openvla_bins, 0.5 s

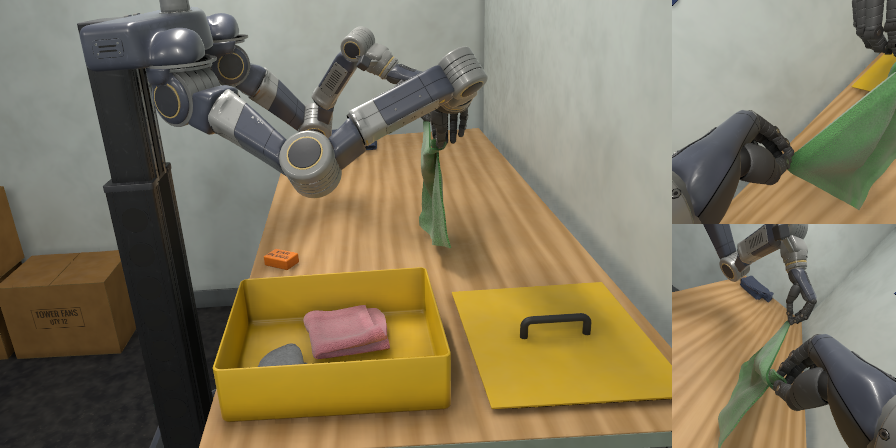R 214 -171 1276, 8 76 64, -1 -64 76, 0, tips 17 41 123, 20 55 125, 4 52 124, -12 50 122, -28 51 110. L 215 -259 1491, 30 91 30, -91 19 36, 0, tips 14 -47 121, 21 -54 125, 4 -52 124, -13 -50 122, -27 -52 109. Base. Camera 639, -8 -92 -38

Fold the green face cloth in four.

128 128 128 128 128 128 0 128 128 128 128 128 128 128 128 128 128 128 128 128 128 128 128 128 128 128 128 128 1 128 128 128 128 128 128 128 128 128 128 128 128 128 128 128 128 128 128
